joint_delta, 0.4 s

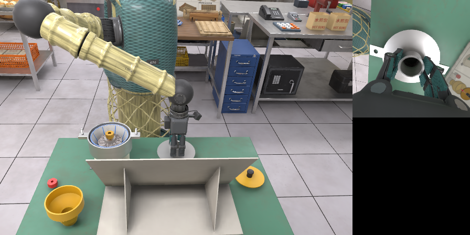R joints 117 28 55 108 -72 -64 -6, 689 -45 55, 0 0 -100, 97 -26 0, 51. Torso joints 527. Camera 1412 -339 728, -76 30 -57, 34 94 5

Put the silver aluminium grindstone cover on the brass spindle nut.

R532504511500532476545490 T501
